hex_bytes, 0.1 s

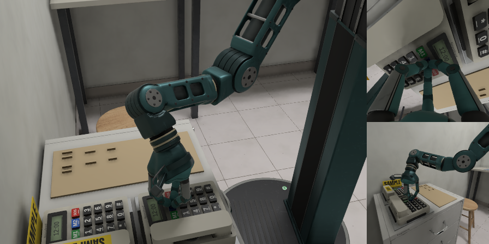R -28 634 580, 0 100 0, -71 0 71, 3, tips 0 -9 152, 9 5 153, -8 5 153. Base. Camera 696, 0 58 81, 100 0 0

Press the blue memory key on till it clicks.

7FD805818800800800FFF800800800800800800800800800800800800
